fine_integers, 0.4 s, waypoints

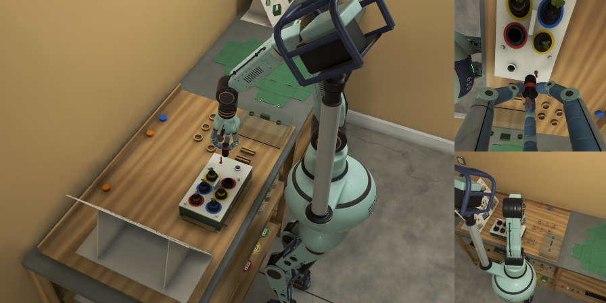R 322 104 1037, 1 0 -100, 95 -30 1, 21, tips 0 -19 146, 16 9 146, -16 9 146. Base. Camera -213 1238 2313, 29 -63 -72, -90 -44 2
32191,10355,103747,25236,18524,107,2091,0,-1889,14614,1617,911,14599,-1550,899,14647,0,0,0

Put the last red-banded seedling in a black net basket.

27587,17422,103120,22594,21785,110,606,0,-1016,14213,407,280,13953,-325,235,13994,-3,24,0
